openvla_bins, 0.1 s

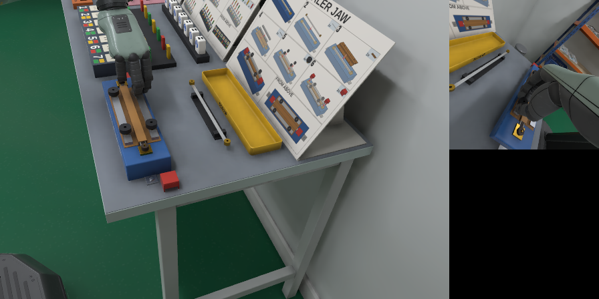R -204 -154 861, -8 73 68, 44 63 -63, 14, tips 21 40 148, 30 72 149, 8 75 149, -14 50 70. Base. Camera 1361, 7 -73 -68

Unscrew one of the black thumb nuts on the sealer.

128 128 128 131 105 107 0 127 126 129 128 128 128 127 129 129 128 128 128 128 128 128
